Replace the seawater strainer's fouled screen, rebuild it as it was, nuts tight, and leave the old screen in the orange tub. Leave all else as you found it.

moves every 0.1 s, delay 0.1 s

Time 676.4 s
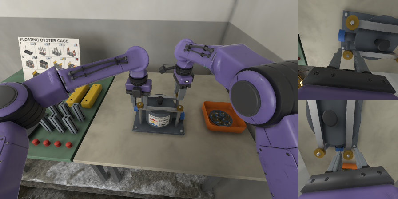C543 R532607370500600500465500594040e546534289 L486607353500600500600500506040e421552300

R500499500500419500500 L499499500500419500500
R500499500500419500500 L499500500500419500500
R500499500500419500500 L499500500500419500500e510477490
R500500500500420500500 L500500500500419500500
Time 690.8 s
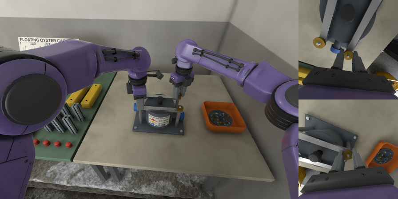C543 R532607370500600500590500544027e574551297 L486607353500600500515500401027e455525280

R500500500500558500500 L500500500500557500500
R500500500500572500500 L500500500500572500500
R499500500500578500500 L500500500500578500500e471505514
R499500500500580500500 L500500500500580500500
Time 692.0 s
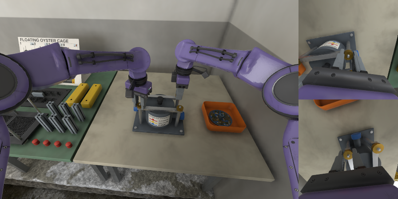C543 R532607370500600500464500407027e562538293 L486608353500600500421500562027e432534291

R499500501500581500500e482493496 L500500500500581500500
R499500501500581500500 L500500500500581500500
R499500501500581500500 L500500500500581500500e483524512
R499500501500581500500 L500500500500580500500
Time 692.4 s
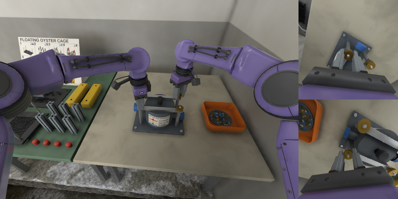C543 R532607370500600500405500470027e556536291 L486608353500600500499500600027e426541296

R499500501500581500500 L500500500500580500500
R500500501500581500500 L500500500500580500500e488525510
R500500501500580500500 L500500500500581500500
R500500501500580500500 L500500500500581500500
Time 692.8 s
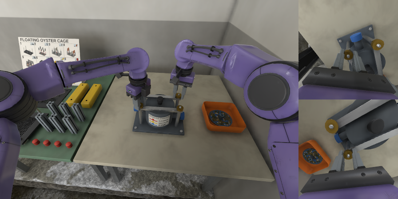C543 R532608370500600500417500556027e549534290 L486608353500600500577500564027e422549299

R500500501500580500500 L500500500500581500500e493526508
R500500501500581500500 L500500500500581500500
R500500501500577499500 L500500500500576500500
R500500500499556499500 L500500500500556500500
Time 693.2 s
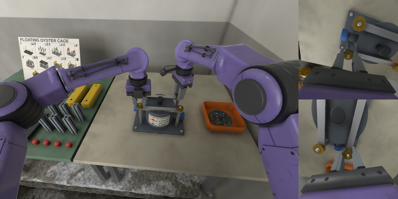C543 R532607370500600500491500600027e543534288 L486608353500600500598500480027e420557301

R500500500499532500500
hold
hold
L500500500500501500500
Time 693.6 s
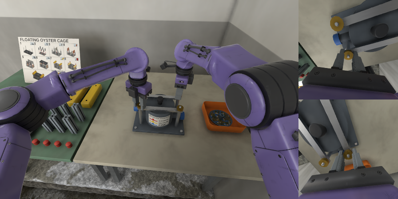C543 R532607370500600500529500596027e542535288 L486608353500600500584500445027e420559302

R500500500500500500500
hold
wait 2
R500500500500492500513 L500500500500492500513e500500500
R500500500500482500500 L500500500500482500500
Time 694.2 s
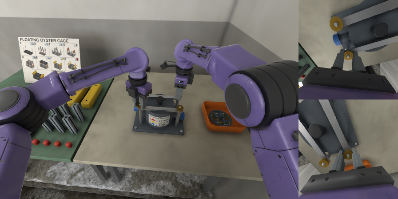C543 R532607370500600500528500596040e542535288 L486608353500600500584500446035e420559302

R500500500500462500500 L500500500500463500500
R500500500500445500500 L500500500500445500500e503484496
R500500500500432500500 L500500500500432500500
R500500500500427500500 L500500500500427500500e505480494
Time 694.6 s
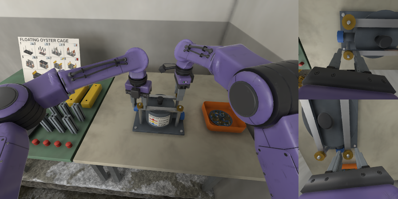C543 R532607370500600500477500597040e545535289 L486608353500600500600500493040e420554301

R500500500500425500500 L500499500500425500500
R500499500500424500500 L500499500500424500500
R500499499500424500500 L500499500500424500500e509478492
R500499499500424500500 L500499500500424500500
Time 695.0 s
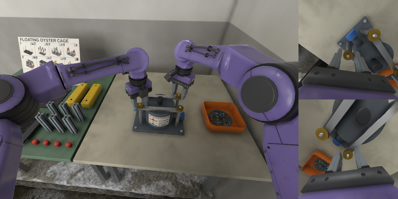C543 R532607370500600500413500548040e550535290 L486608353500600500572500570040e423547298

R500500500500424500500 L500500500500424500500
R500500500500424500500e522506506 L500500500500424500500e512479490
R500500500500424500500 L500500500500424500500
R501499500500424500500 L500499500500424499500
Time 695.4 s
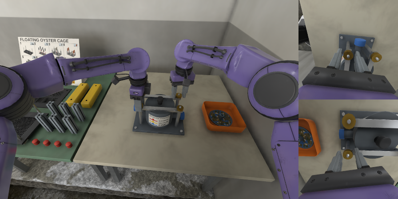C543 R532607370500600500406500467040e557536291 L486608353500600500496500600040e427540295

R500500500500424500500 L500499500500424499500
R500500500500424500500 L500499500500424500500e518481489
R500500500500424500500 L499500500499424500500
R500500500500424500500 L500500500499424500500
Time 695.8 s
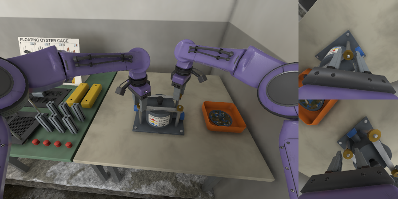C543 R532608370500600500462500408040e562539293 L486608353500600500423500564040e432534291

R500500500500424500500 L500500500500424500500
R500500500500428500500 L500499500500428500500e522487487
R500499500500448500500 L499499500500448500500
R500500500500472500460 L500499500500472500460
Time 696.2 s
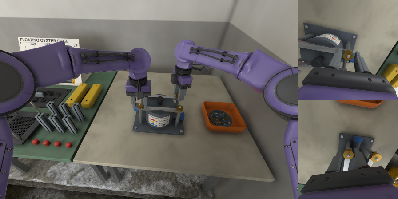C543 R531607370500600500538500408040e566542295 L486608353500600500400500490040e439529287

R500499500500496500500 L499500501500496500500
R500500500500514500500 L500500500500514500500
R500500500500536500500 L500500500500536500500
R500500500500555500500e492492497 L500500500500555500500
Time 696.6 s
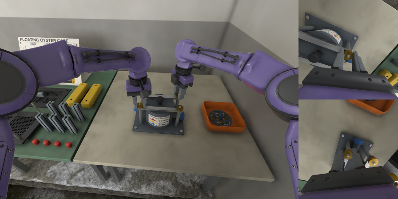C543 R532607370500600500533500406027e566542295 L486608353500600500400500496027e439529288

R500500500501568500500 L500500500500568500500e477514513
R500500500501573500500 L500500500500573500500
R500500500500574500500 L500500500500574500500
R500500500500575500500 L500500500500575500500
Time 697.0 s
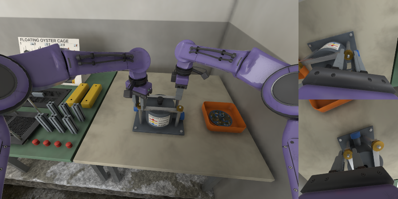C543 R532608370500600500458500409027e562539293 L486608353500600500426500567027e432534291

R500500500500575500500 L500500500500575500500e481521512
R500500500500575500500 L500500500500575500500
R500500500500575499500 L500500500500575499500
R500500500500575499500 L500500500500575499500e485523511
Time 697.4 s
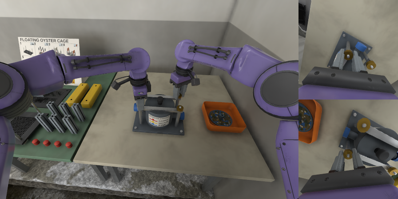C543 R532608370500600500405500470027e556536291 L486608353500600500499500600027e426541295

R500500500500575499500 L500500500500575499500
R500500500500575499500 L500500500500575500500
R500500500500576499500 L500500500500575500500e489524509
R500500500500576500500 L500500500500576500500
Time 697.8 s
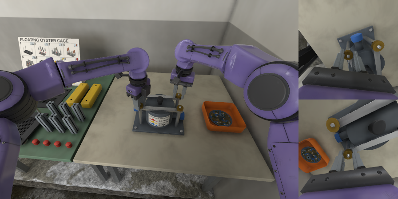C543 R532608370500600500414499550027e550535290 L486608353500600500573500568027e423547298

R500500500499575500500 L500500500500576500500
R500500500499575500500 L500500500500575500500e494524508
R500500500499575500500 L500500500500575500500
R499500500499571499500 L500500500500571500500
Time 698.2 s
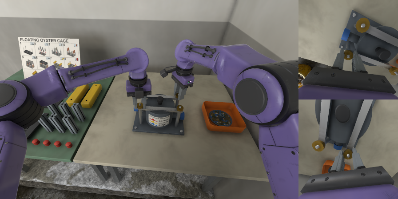C543 R532608370499600500479500598027e545534289 L486608353500600500600500492027e420555301

R499500500500553499500 L500500500500553500500
hold
L500500500500514500500
hold
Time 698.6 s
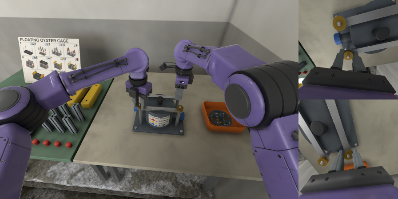C543 R531608370500600500522500597029e541535288 L486608353500600500586500450029e420558302

R501500500500503500500
hold
hold
hold
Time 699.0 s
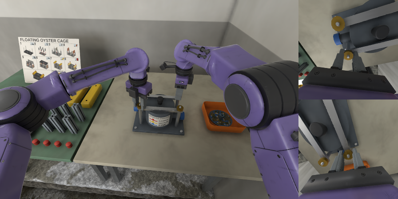C543 R532608370500600500524500597029e541535288 L486608353500600500586500449029e420558302

R501500500500501500517 L500500500500502500517
hold
R500500500
hold
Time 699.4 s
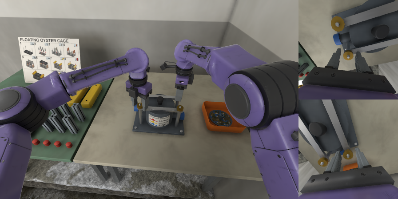C543 R532608370500600500524500597046e541535288 L486608353500600500585500447046e420559302

R499497500 L500497499
R500492500 L500492499
R501483499500500500534 L498483499500499500534e499495498
R504472496500499500500 L496472497500497500500
R511464490500497500500 L489464490500494500500
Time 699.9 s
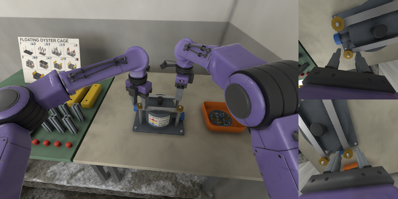C543 R532605370500600500524500597075e542534287 L486605353500600500585500448072e420557301

R522458480500494500500 L478458481500489500500
R532459471500491500500 L467458472500485500500
R539462464500490500500 L460461466500483500500
R537469466499491500500 L461469466499485500500
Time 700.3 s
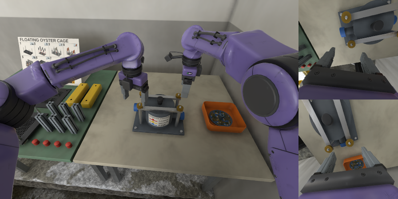C543 R539592364500600501518499598080e546524279 L479592347500600501591500458080e411548295

R531478472499493500500e519476474 L468478472499489500500e467488478
R521487482 L478487482499493500500
R512494491 L488494491
R505498496
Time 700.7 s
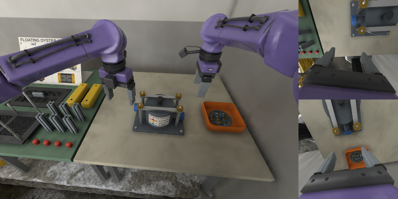C543 R548585356500600500511500599080e551517272 L469585339501600501595500470080e402545290

hold
hold
hold
R500500500
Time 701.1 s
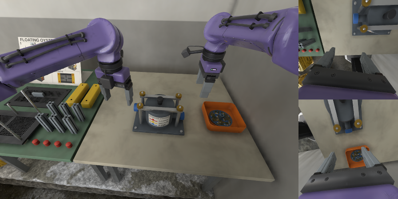C543 R549585355500600500511500599080e551517272 L468585338500600500595500470080e402545289

hold
hold
hold
hold
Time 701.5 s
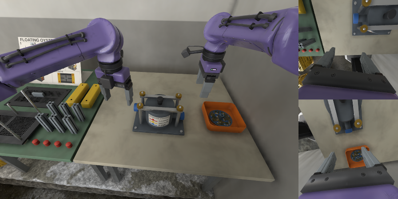C543 R549585355500600500511500599080e551517272 L468585338500600500595500470080e402545289

hold
hold
hold
hold
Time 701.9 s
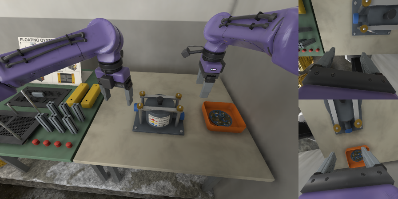C543 R549585355500600500511500599080e551517272 L468585338500600500595500470080e402545289

done
